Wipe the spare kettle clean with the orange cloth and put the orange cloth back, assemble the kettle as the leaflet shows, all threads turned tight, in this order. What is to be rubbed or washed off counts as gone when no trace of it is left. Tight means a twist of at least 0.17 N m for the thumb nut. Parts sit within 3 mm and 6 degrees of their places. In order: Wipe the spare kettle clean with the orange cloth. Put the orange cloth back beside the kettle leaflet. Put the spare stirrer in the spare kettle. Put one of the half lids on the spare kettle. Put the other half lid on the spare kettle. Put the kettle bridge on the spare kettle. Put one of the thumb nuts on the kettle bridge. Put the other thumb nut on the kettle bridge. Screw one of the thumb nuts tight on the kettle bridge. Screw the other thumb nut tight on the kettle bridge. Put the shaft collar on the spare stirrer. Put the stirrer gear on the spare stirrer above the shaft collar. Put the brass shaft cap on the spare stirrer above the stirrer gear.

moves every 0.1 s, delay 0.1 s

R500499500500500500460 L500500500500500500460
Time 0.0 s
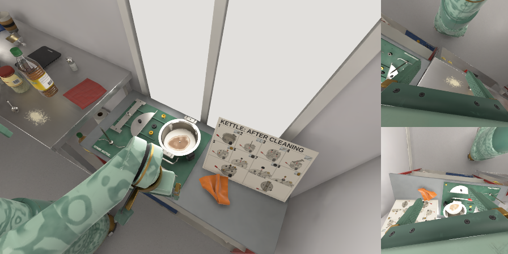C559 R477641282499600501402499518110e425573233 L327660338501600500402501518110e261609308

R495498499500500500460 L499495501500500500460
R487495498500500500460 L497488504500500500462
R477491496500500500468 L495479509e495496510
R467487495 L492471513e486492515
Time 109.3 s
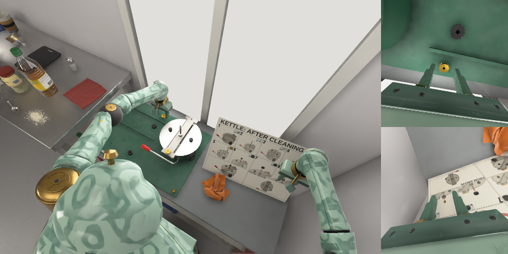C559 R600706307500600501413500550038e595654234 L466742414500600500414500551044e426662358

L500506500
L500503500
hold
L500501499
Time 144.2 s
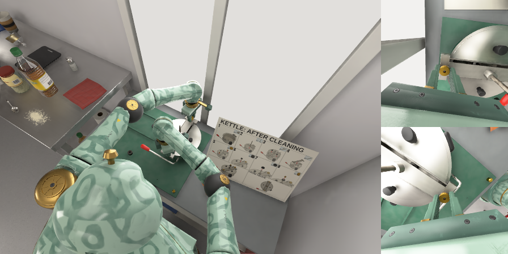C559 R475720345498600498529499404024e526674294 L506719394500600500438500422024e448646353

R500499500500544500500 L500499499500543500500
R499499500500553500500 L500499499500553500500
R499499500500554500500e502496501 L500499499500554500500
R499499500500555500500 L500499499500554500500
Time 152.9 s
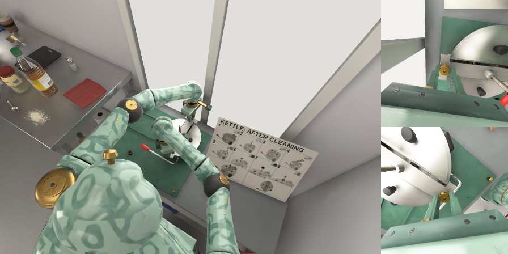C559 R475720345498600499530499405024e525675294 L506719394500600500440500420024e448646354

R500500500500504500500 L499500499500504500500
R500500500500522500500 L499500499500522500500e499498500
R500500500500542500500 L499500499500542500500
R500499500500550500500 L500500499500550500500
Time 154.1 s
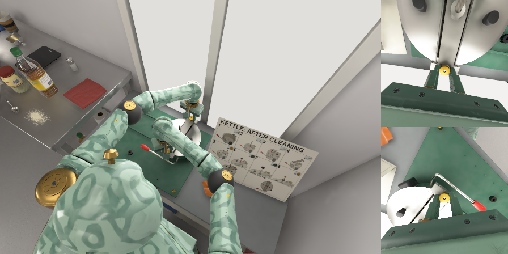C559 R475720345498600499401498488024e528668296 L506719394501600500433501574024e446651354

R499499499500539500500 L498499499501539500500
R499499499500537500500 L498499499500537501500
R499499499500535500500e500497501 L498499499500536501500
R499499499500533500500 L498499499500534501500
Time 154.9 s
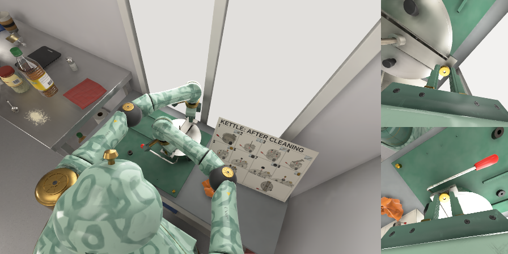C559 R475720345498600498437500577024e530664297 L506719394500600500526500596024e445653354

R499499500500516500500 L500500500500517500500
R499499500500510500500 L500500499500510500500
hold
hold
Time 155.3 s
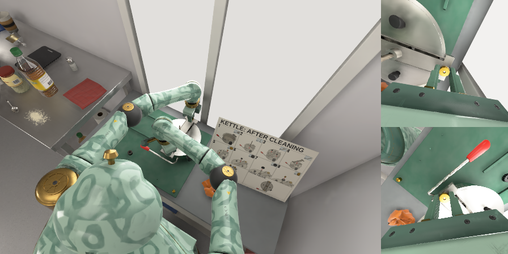C559 R475720345498600498449501586024e529663297 L506719394500600500541500591023e446653354

hold
hold
R500499500501510500500 L500500499500510500500
R500499500501518500500 L500500499500518500500
R500499500500513500500 L499499499500514500500
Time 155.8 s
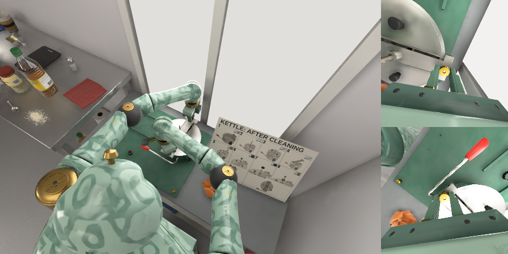C559 R475720345498600499461500592024e530662298 L506719394500600500552500585024e446654354

R499499500500505500500
hold
hold
hold
R499499499500510500500 L500499499500510500500
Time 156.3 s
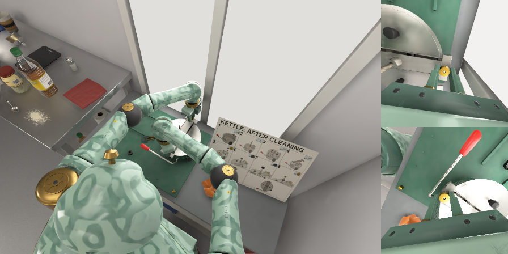C559 R475720345498600499465501594024e530662298 L506719394500600500556500583024e445654354

R499499499500518500500 L500499499500518500500
R500499500500513500500 L500499499500512500500
L499500499500504500500
hold
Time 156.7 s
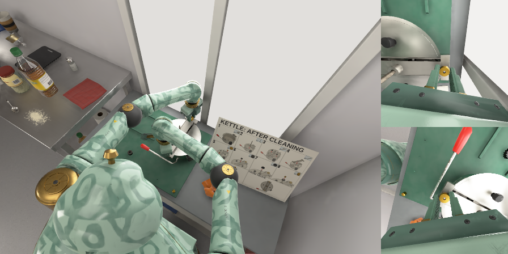C559 R475720345498600498482502598023e530661298 L506719394500600500569500572023e446654354

hold
hold
R500499500501500500510 L499500499500500500510
R500499500501500500508 L499500499500500500508
R500499499500500500500
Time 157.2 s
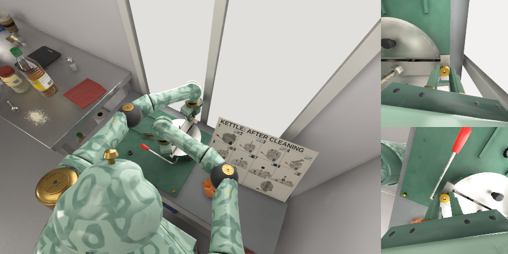C559 R475720345498600499482501598033e530661298 L506719394501600500570500571033e445655354

hold
R500499500500488500500 L500499500500488500500
R500500500500467500500 L500499500500467500500
R500500499500453500500 L500499499500453500500e501493500
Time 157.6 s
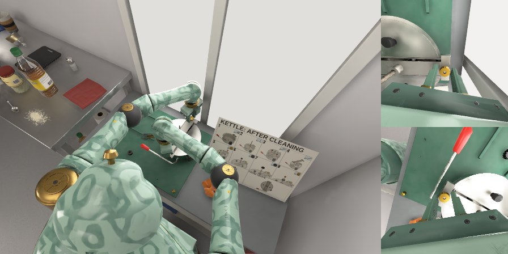C559 R475720345498600499460501592031e530662298 L506719394500600500551500586031e445654354

R499500499500450500500 L500499499500449500500
R500500499500449500500e497512497 L500498500500449500500
R500499499500449500500 L500499500500449500500
R500500499500449500500 L500500499500449499500
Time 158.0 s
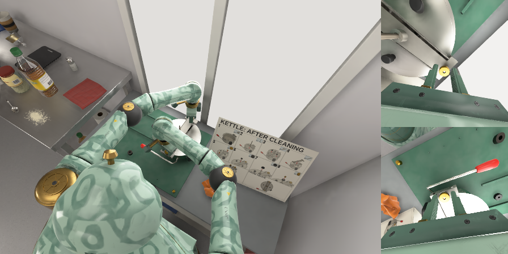C559 R475720345498600498411499546031e529666296 L506719394500600500485500599031e446652354

R499500500500449500500 L500499499500450499500
R499499500500461500500 L499499500500461500500
R500500499500482499500 L500499500500482500500
L500499499
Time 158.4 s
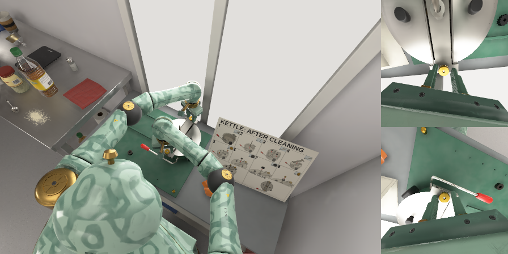C559 R475720345498600498402498482031e528668296 L506719394500600501429500570031e446651354

R500499500501500500500
L499499499500500500500
R500500499 L500500499
R500500499500500500482 L500500500500500500482
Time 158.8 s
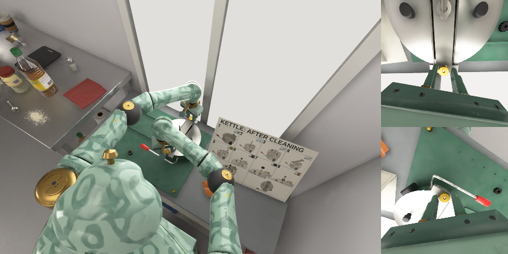C559 R475720345498600499402498482031e528668296 L506719394500600501428500570031e446651354

hold
hold
hold
R500499500500511500500 L499499500500510500500e502497501
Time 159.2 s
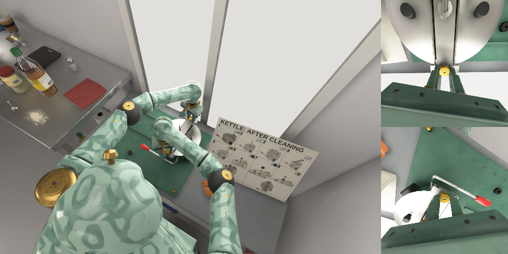C559 R475720345498600499402498482023e528668296 L506719394501600500428500570023e446651354

R500499500500529500500 L499499500500529500500
R500499500500541500500 L499499500500542500500
R500499500500543500500 L499499500501544501500
R500499499500541500500 L500499500501541501500
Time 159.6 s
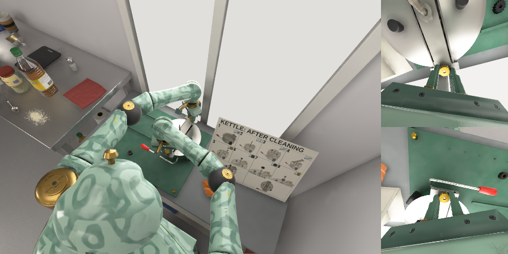C559 R475720345498600499404499527024e529666297 L506719394501600500466501594024e446652354

R499499499500538500500 L500499500500538500500
R500499500500536500500e500497501 L499500500500536500500
R499499499500533500500 L499500500501532500500
R499499499500527500500 L500500499501527500500
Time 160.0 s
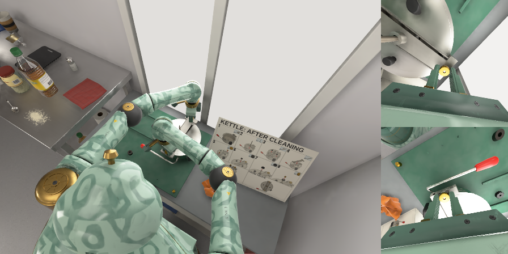C559 R475720345498600499438500578024e529664297 L506719394500600500527500596024e445654354

R500499500500522500500 L500500499500522500500
R500499500500516500500 L500500499500516500500
hold
L500500499500502500500
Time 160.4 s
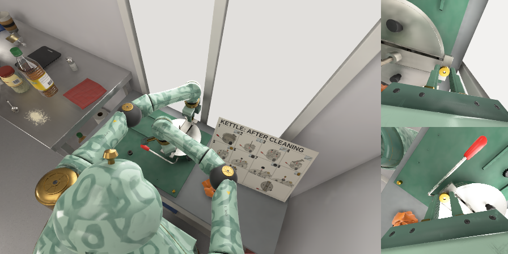C559 R475720345498600498457501590024e529663297 L506719394501600500548499588024e445654354

hold
hold
hold
R500499500500510500500 L500500499500510500500e501497500
R500499500500518501500 L500500499500518500500
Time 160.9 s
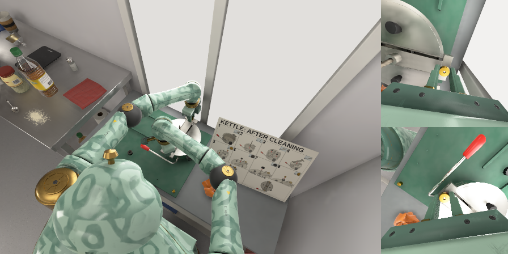C559 R475720345499600498462501593024e529662297 L506719394501600500554499584024e445654354

R499499500501514501500 L500499499500513500500
L500499499500505500500
hold
R500499500500500500500
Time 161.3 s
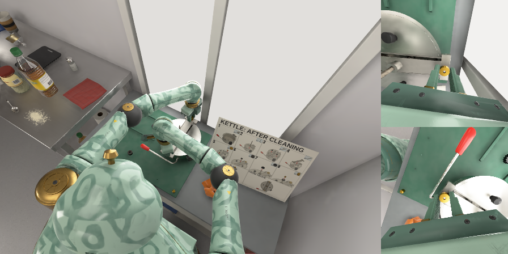C559 R475720345498600499474501597024e530662297 L506719394501600500563499578024e446654354

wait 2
R499499500500509500500 L499499499500510500500
R500499500500518500500e501492502 L499499499500518500500
R500499500500513500500 L499499499500513500500
hold
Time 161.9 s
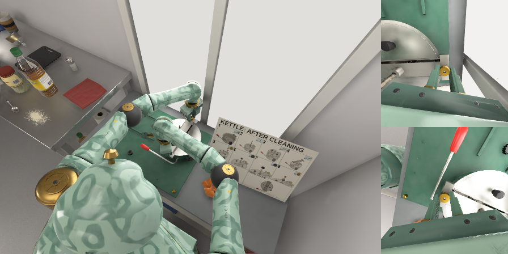C559 R475720345498600498490502599024e530660298 L506719394501600500575499566023e445654354

hold
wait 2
R500499500501501500510 L499499499500501500510
R500499500501501500508 L499499499500501500508
hold
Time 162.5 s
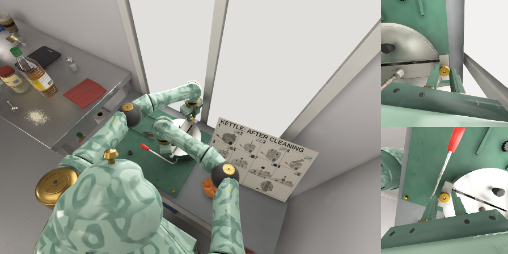C559 R475720345498600499491501600031e530660298 L506719394501600500576499565031e445654354

hold
R500500499500488500500 L500500500500488500500
R499500499500467499500 L500500499500467500500
R499500499500453499500 L500499499500454500500
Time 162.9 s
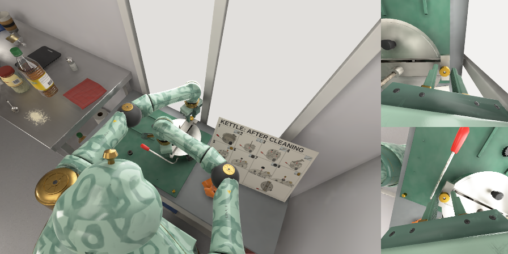C559 R475720345498600499459500591031e530661298 L506719394500600500550499586031e445654354

R500499499500450500500 L500499500500450500500
R500499500500449500500 L500499499499449500500e502494500
R500500500500449500500 L500499499500449499500
R500500499500449500500 L500499500500449499500
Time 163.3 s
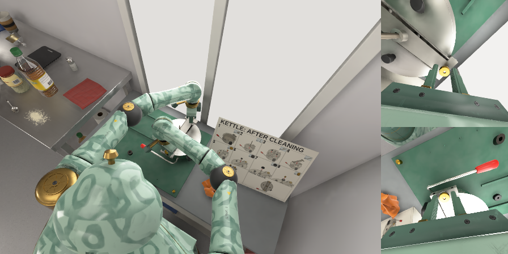C559 R475720345498600499407498536031e529664297 L506719394501600501475500597031e445652354

R500500499500449499500 L500499500499449500500
R500500499500461499500 L500499499500461500500
R500499499500482500500 L500499499500482500500
hold
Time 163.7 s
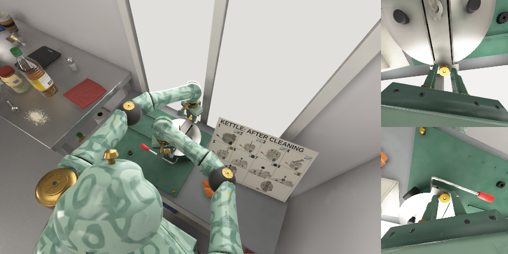C559 R475719345498600499400498491031e529667296 L506719394500600500434500576031e446651354

R500500500
hold
hold
R499499499500500500482 L500499499500500500482
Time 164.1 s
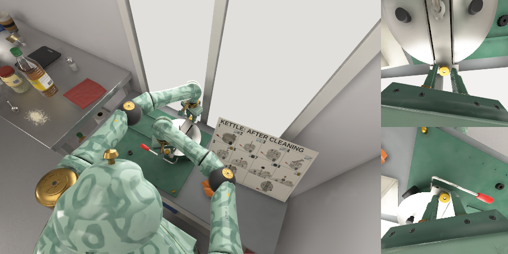C559 R475720345498600498400498491031e529667296 L506719394500600500435500576030e446651354

hold
hold
hold
R500499500500511500500 L500499500500510500500
R500499500500529500500 L500499500501529500500e500499500
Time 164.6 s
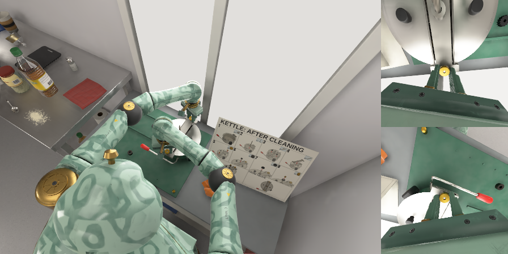C559 R475720345498600498400498497024e529666297 L506719394500600500439500579023e446652354

R500499499500541500500 L499499500501542500500
R500499499500543500500 L499499499500543500500
R500499500500541500500e501496501 L499500500500541500500
R500499500500538500500 L500500500500539500500
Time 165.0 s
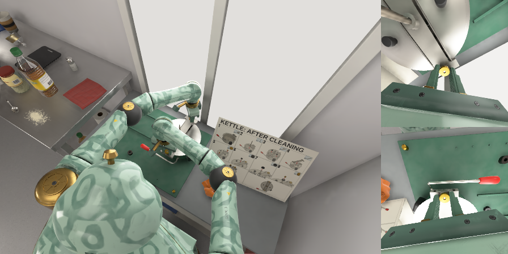C559 R475720345498600498413499549024e529664297 L506719394501600500489500599024e446652354

R500499500500536500500 L500500499501536501500
R500499500500533500500 L500500499501532500500
R499499499500527500500 L500500499500527500500
R499499499501522500500 L499499499500522500500
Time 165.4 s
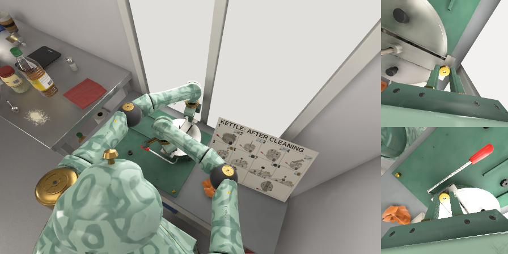C559 R475720345498600498449501586024e530661298 L506719394501600500540499592024e445654354

R500499500501516500500 L500499499500516500500
hold
R500499499500502500500 L500499499500502500500
hold
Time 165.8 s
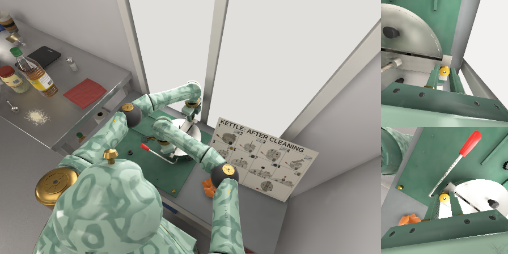C559 R475720345498600499465501594024e530660298 L506719394501600500556500583024e445654354

hold
hold
R499499500500510500500 L500499499500510500500
R499499500500518500500 L500499499500518500500e500498500
R500499500500513500500 L500500499500513500500
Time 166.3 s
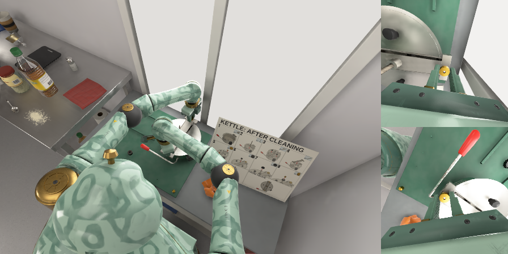C559 R475720345498600498478501598024e530660298 L506719394501600500567500575024e446654354

hold
L499500499500501500500
hold
hold
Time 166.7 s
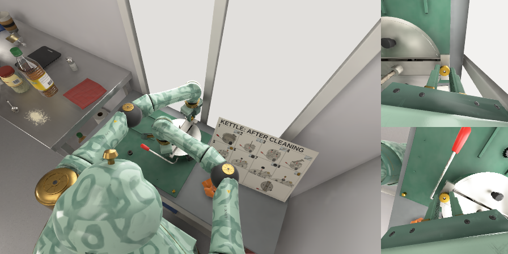C559 R475720345498600498482501598023e530659298 L506719394501600500570499572023e445654354

R499499499500510500500e501491502 L499500499500509500500
R498499499500517500500e498464506 L499500499500518500500
R499499500500513500500e498464504 L499499499500514500500
hold
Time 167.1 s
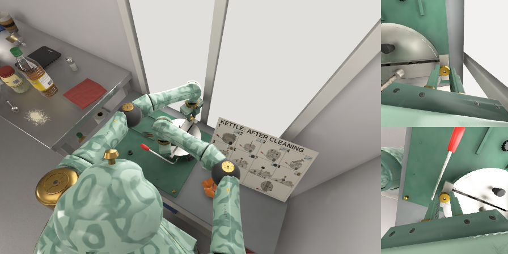C559 R475720345498600498497502600024e529649300 L506719394501600500580499560024e445654354

hold
hold
hold
L499499499500501501510
L499499499500500501508
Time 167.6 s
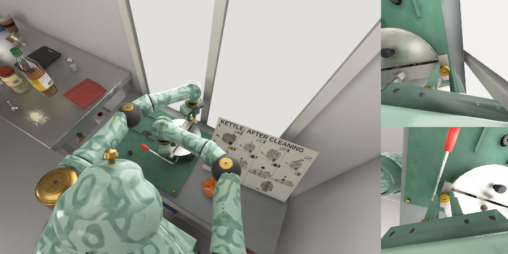C559 R475720345498600498499502600023e529649300 L506719394501600500581500559031e446654354

hold
hold
L499500500500489500500
L500500500500468500500
